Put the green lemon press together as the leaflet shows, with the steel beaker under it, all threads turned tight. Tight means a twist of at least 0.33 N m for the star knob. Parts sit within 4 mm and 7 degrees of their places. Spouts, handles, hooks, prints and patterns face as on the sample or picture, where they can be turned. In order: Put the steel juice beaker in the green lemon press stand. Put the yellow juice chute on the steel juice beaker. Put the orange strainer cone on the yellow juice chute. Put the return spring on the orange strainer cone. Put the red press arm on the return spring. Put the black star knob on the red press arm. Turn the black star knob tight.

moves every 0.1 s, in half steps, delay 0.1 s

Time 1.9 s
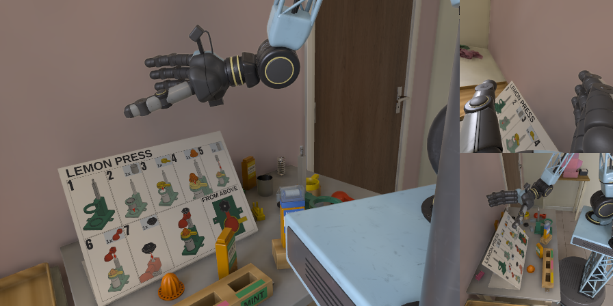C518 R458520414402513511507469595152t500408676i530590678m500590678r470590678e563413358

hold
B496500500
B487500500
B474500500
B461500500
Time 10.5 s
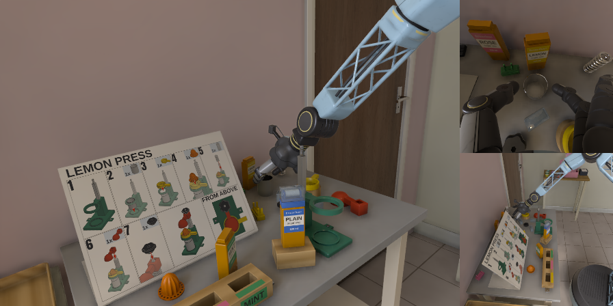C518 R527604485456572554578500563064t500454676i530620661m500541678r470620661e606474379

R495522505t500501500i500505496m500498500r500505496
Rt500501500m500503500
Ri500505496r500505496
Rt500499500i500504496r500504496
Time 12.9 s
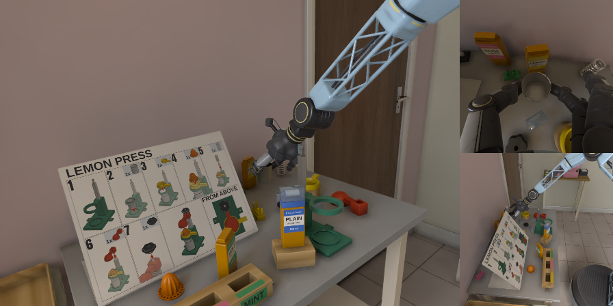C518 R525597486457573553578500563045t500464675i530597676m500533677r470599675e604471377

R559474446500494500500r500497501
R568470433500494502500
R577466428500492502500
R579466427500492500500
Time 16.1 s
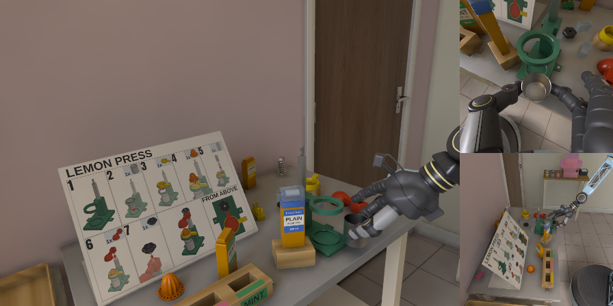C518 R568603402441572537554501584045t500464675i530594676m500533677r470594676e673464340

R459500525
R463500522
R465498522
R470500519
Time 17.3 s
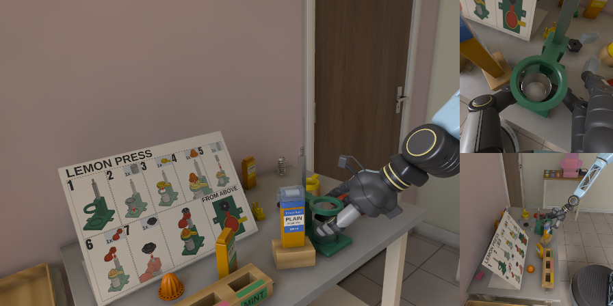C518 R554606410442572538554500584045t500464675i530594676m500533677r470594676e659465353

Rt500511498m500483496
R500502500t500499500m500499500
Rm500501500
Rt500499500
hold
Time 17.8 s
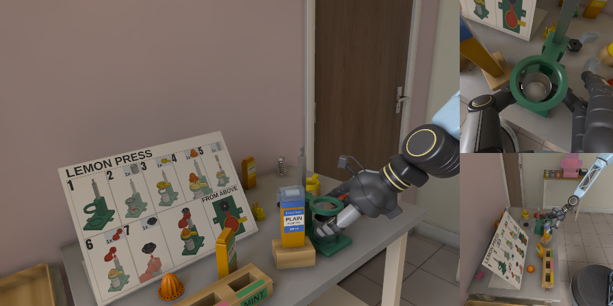C518 R554606410442572538554500584050t500462675i530594676m500535678r470594676e659465353

Rt500499500m500501500
Rt500494500i500504498m500505500r500504498
Rt500489500i500515492m500510500r500515492
Ri500520489m500510500r500520489
R506498497t500495500i500520488m500506500r500520488
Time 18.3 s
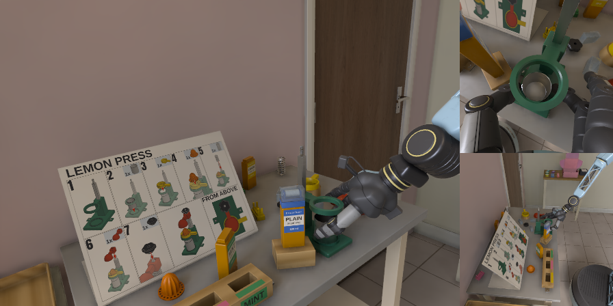C518 R554606410442572537554500584062t500456676i530602672m500541678r470603672e659465354

R524496485i500516488m500502500r500516488
R547494473t500498500i500511491m500502500r500511491
R568490470500502500500t500495500m500505500
R578488485498506498500t500493500i500504497m500507500r500504497
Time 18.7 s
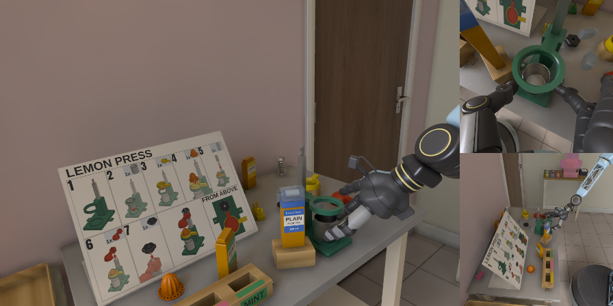C518 R560605407442572538554499584070t500452676i530622659m500546678r470622659e663465350

R580482523495516495500
R575478561493524491500t500496500
R569476583491528491500
R566476586491528489500
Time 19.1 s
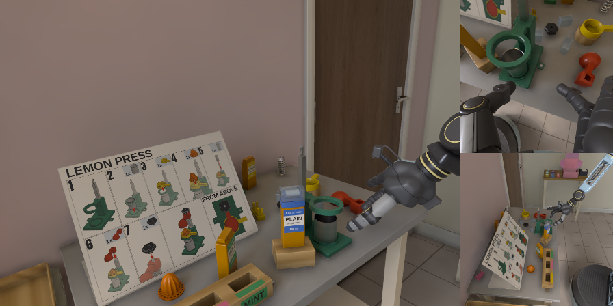C518 R576601413450576542564500577082t500447676i530625657m500552678r470625657e668459340

R564474588491530489500
R554476589491530489500
R535480583491528491500
R521484577491526491500
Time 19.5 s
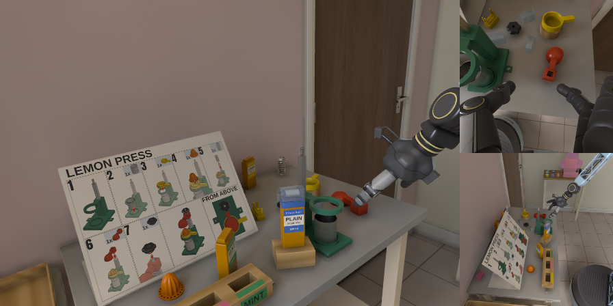C518 R589597431464581545578500562083t500446676i530624657m500552678r470625657e655450341

R508486571491526491500
R493488564491524493500
R483490558493522493500
R480492554493520493500e398490530
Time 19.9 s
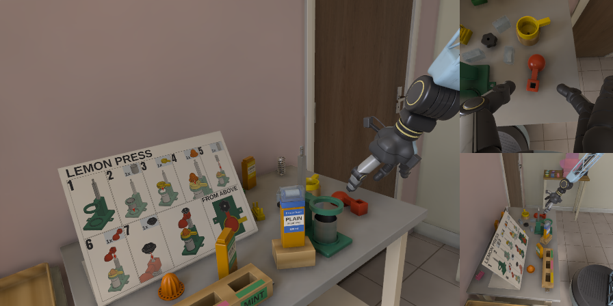C518 R590595445475586544588501548083t500446676i530624657m500552678r470625657e636444347

R472492553493518493500
R464496552493520495500
R454498553493520495500e400506531
R450498549493518495500e406510529
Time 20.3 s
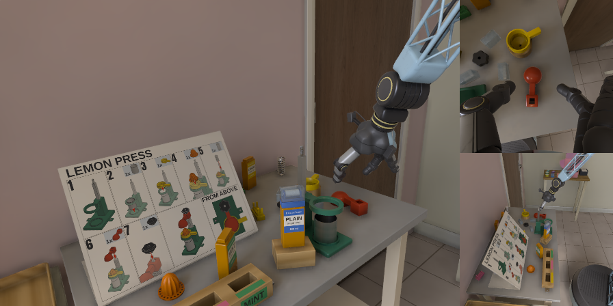C518 R585594456483589542593501536083t500446676i530624657m500552678r470625657e617443353

R441498554493520495500e406518529
R430498560493522495500e407526533
R422500563491524495500e409536536
R422500565490526497500
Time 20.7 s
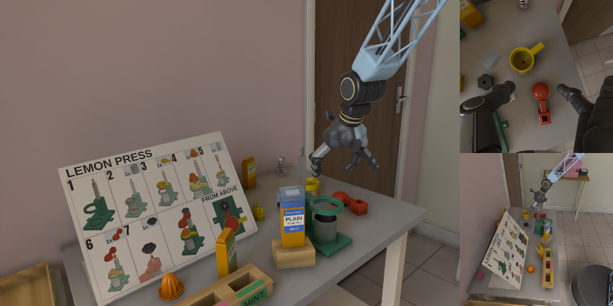C518 R573593467491592539598500522083t500446676i530624657m500552678r470625657e600447360

R433500555492522497500
R449500540494514497500
R473500521496508500500
R491500509
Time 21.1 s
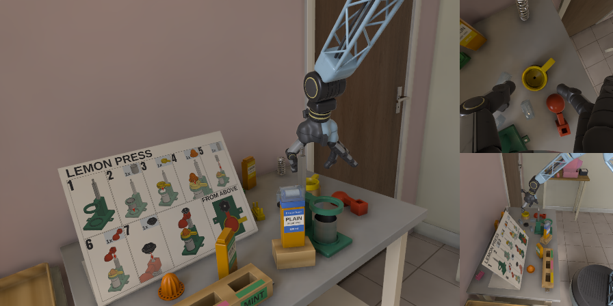C518 R561593477498594534600499508083t500446676i530624657m500552678r470625657e585455366

hold
R500498500
hold
hold
hold
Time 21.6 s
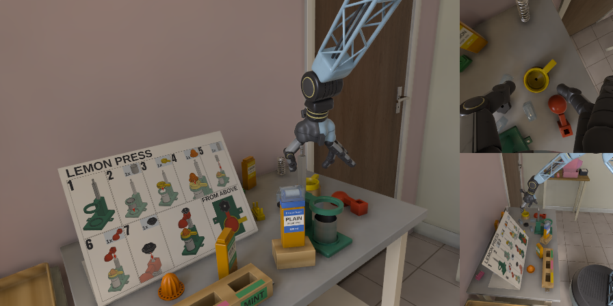C518 R560593478498594534600500508083t500446676i530624657m500552678r470624657e583456367

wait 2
R502522502t500503500m500498500
R503544506m500496500
R503558508t500511500i500498502m500484499r500498502
R501554510t500502500i500500499m500498500r500500499
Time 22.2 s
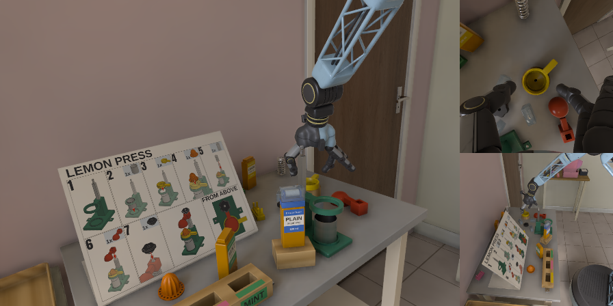C518 R560599479498594534600500508078t500448676i530624657m500550678r470624657e583459369

R499546506
R499538506r500502498
R500522504i500505496r500505496
Ri500505496r500505496
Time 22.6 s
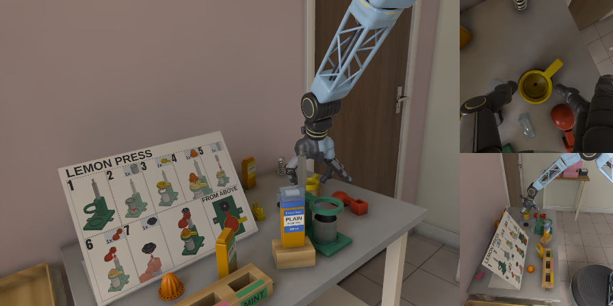C518 R560608480498594534600500508074t500450676i530620661m500548678r470621660e582465373

hold
hold
hold
hold
R500500500500502498500t500504500m500497500r500501499
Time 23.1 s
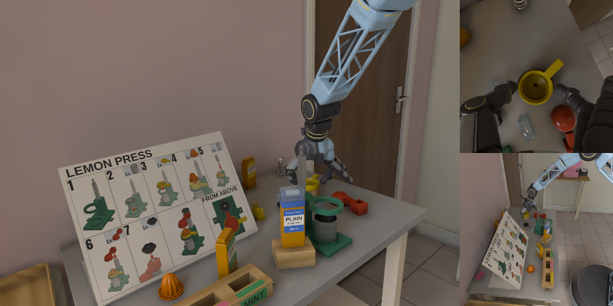C518 R560608480498594534600500508075t500450676i530625657m500548678r470624658e582466373

Rt500507500m500493500
Rt500510500m500490500
R500500500t500502500m500499500
Rt500505499i500499501m500492499r500500499
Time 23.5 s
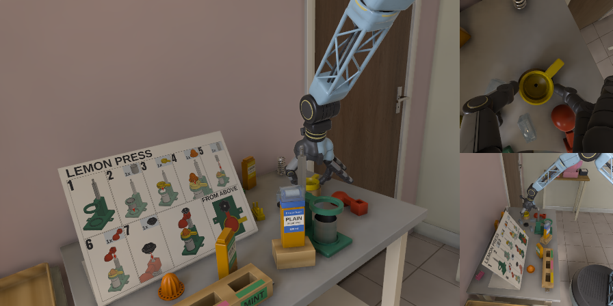C518 R560608480499594534600499507064t500455676i530625657m500543678r470623659e580466373

Rt500512498i500495504m500480496r500497502
Rt500519496i500492506m500469492r500494505
R502498500t500519496i500493506r500493505
R500486500t500522495i500492506m500470492r500494504
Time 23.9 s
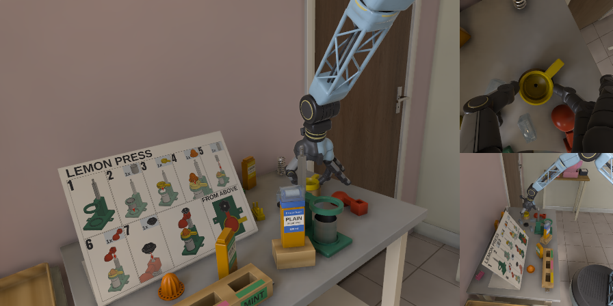C518 R560608480499594534600499507061t500456675i530619662m500541677r470615665e580466373

R500472500i500492506r500496503
R500458500t500521496i500492506r500499500
R500452500i500492505r500502499
R500454500i500492505
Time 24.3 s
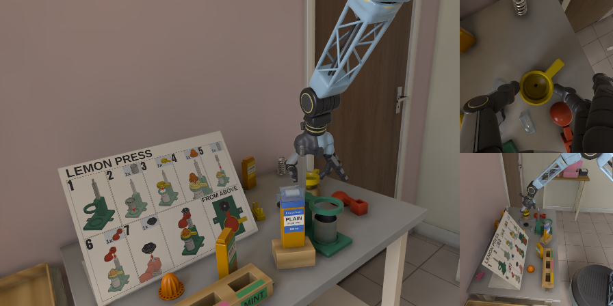C518 R560603480499594534600499507061t500457675i530611668m500541677r470607671e581463371

R500464500r500496502
R500482500i500493504r500498501
hold
Rr500496502
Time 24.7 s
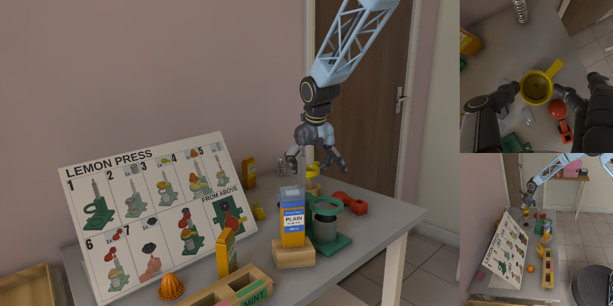C518 R560597480499594534600499507061t500457675i530602673m500541677r470606671e581459369

hold
Ri500498501
Rr500496502
hold
R498500500
Ri500498500r500497501
hold
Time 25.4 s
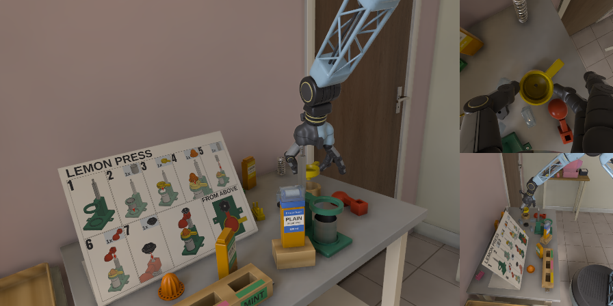C518 R560597480499594534600499507061t500457675i530599675m500541677r470600674e581459369

hold
R507490479500502500500i500498501r500497501
R515482455500504500500
R524472428500508500500
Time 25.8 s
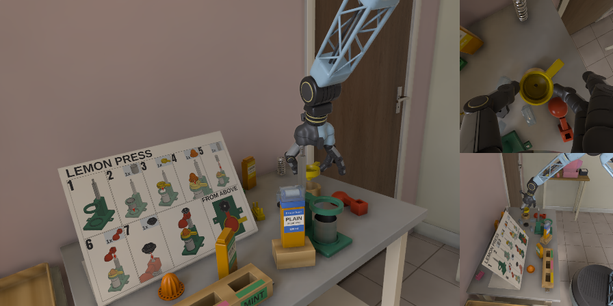C518 R560596478499594534600499506061t500457675i530596676m500541677r470596676e581458368

R530470415500510500500
R531468405500510500500
R533464403498510500500
R532464403498510500500e508436430
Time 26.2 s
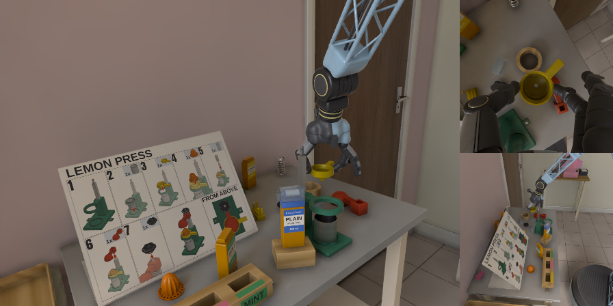C518 R566590460501594535600499500061t500457675i530595676m500541677r470595676e581446357

R533466403498510500500
R534466401498510500500
R532464403498510500500
R528464403498510500500
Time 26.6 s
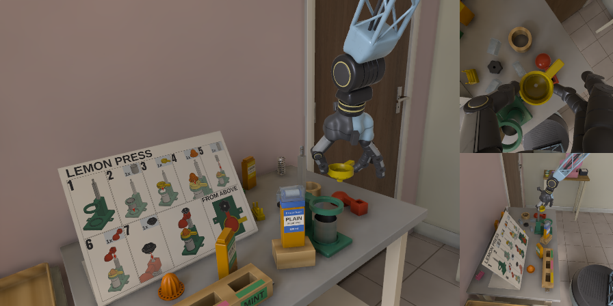C518 R573582441503594534600500492061t500457675i530595676m500541677r470595676e582433342

R521466404498510498500
R497470409498512498500e487462426
R467476418498512500500
R441486439498512500500
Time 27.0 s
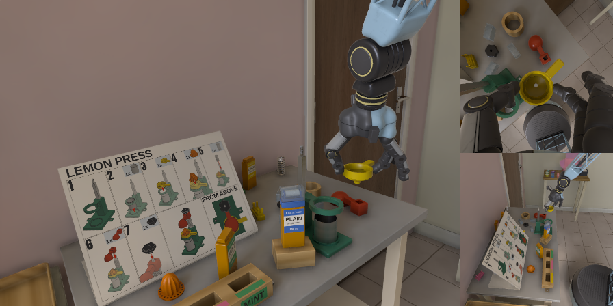C518 R575576421506594534599500485061t500457675i530595676m500541677r470595676e581423326

R424492459498510498500
R417500472498510498500
R420508477500508500500
R434518480500506500500
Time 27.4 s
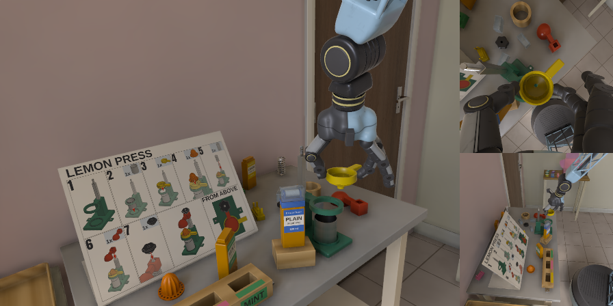C518 R560575413509594533597499477061t500457675i530595676m500541677r470595676e571421317

R459528489
R482528496
R498518500
hold
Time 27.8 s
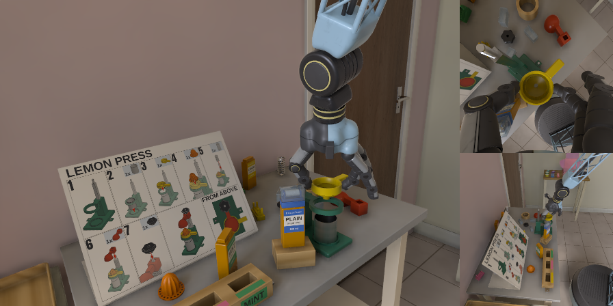C518 R553580411510594533597499475061t500457675i530595676m500541677r470595676e563424318

hold
hold
R500512500
R500522498
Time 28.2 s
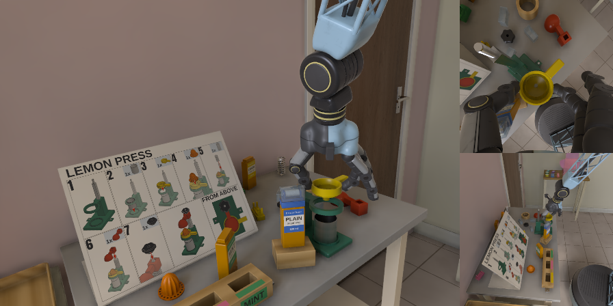C518 R553580411509594533597499476061t500457675i530595676m500541677r470595676e562424318

R500526500502500500500
R500520500
R500516500
R500516500
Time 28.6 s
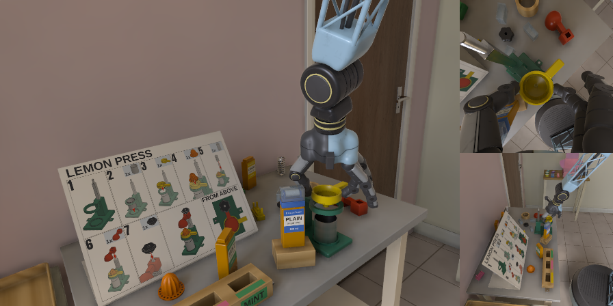C518 R553585411509594534597499476061t500457675i530595676m500541677r470595676e559426320

R500518500
R500516498
hold
R502502500
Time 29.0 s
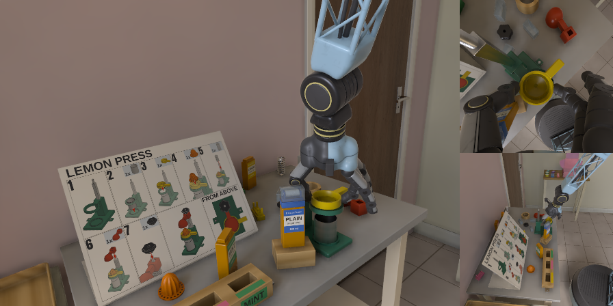C518 R553588411509594534597499476061t500457675i530595676m500541677r470595676e557428322

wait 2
R500500500t500516497m500477495
R500502500t500505499m500492499
Rt500499500m500500501
Rm500501500
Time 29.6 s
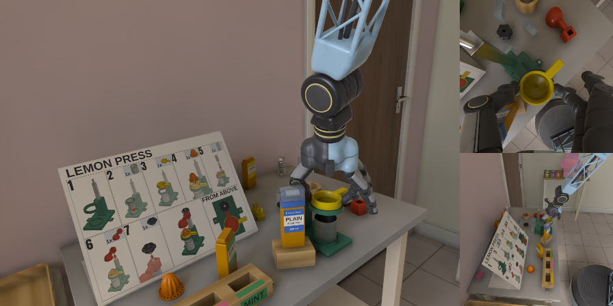C518 R553588411509594534597499476062t500456675i530595676m500542678r470595676e557428323

Rt500499500
Rt500499500m500500499
Rt500497500m500502500
Rt500493500i500510495m500506500r500510495
Rt500493500i500519490m500507500r500519489
R500494498t500495500i500520488m500505500r500520488
R498470496t500498500i500516489m500502500r500519487e524484483
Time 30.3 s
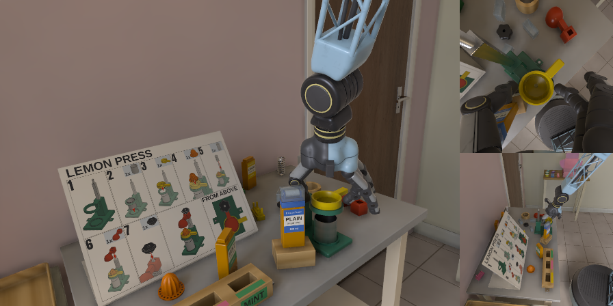C518 R553588411509594534597499476075t500450675i530603672m500548678r470603672e557428323

R497446492500496500500t500503500i500513489m500497500r500515489e544470467
R499428492500480502500t500507500m500493500e567460460
R499426494498464502500t500510500m500490500e577460459
R500432498496456500500t500502500m500499500e577468465
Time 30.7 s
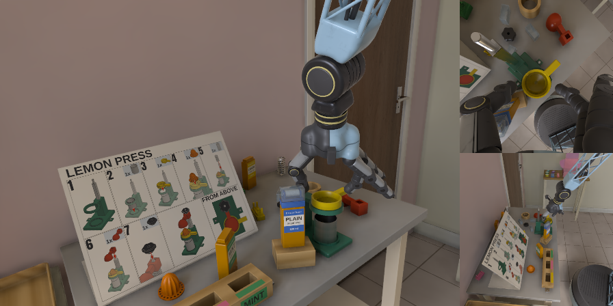C518 R553579409507594534598500481074t500450675i530619662m500547678r470624658e565423317

R498440498496454500500t500506500i500503498m500492499r500498501e566476469
R498446500498454500500t500501500i500503497m500499500r500499500e558480473
R494450499498454502500t500505500m500495500e549482476
R492454497498454502500t500501500m500499500e541488479
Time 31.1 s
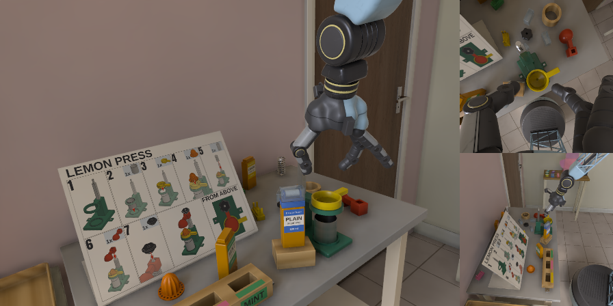C518 R552567409497594533599499512061t500456676i530623659m500540677r470623658e578417310

R488456497498454502500t500509499i500497502m500487498r500498502
R482458496498448500500t500502500i500501499m500498500r500501500
R473460493496442500500t500504500i500501500m500495500r500500501
R459466489496436498500t500500501i500503498m500504502r500501499
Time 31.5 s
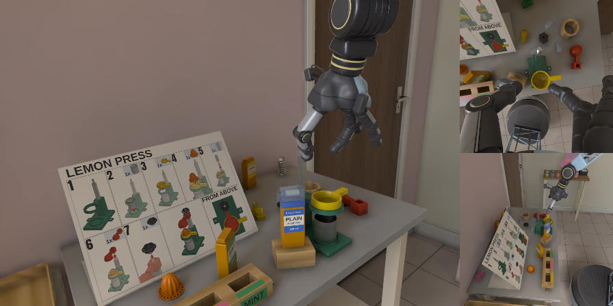C518 R549557408486595529590500544049t500461675i530622659m500533677r470624658e586415306

R444476483496430498500m500503501
R432486478496424498500
R422494477496422500500
R416498476498422500500r500503497
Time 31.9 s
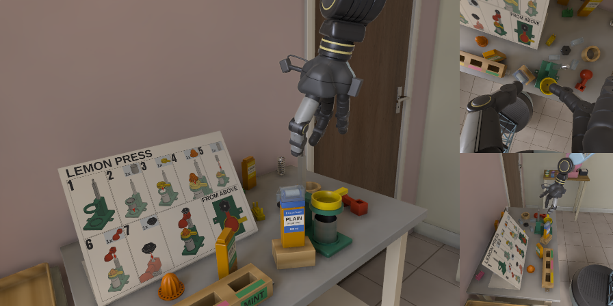C518 R539552405476596518559500581052t500461676i530625656m500536678r470620661e589415308

R412502474498424498500r500503497
R412504474498422498500r500503497
R414508476498422498500r500503497
R418514476500422498500r500506494
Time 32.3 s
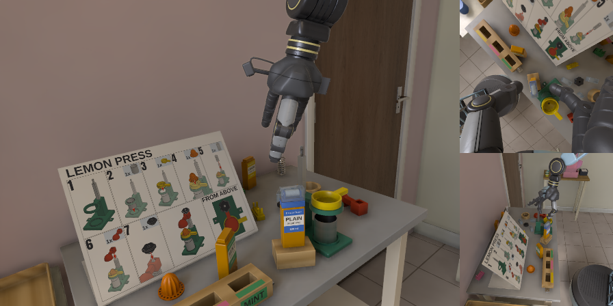C518 R521552399473596502507500600053t500461676i530625657m500537678r470619662e588418316

R418520476500422498500
R420526477500422498500r500507494
R424532479502422498500
R424538477502422498500r500503497
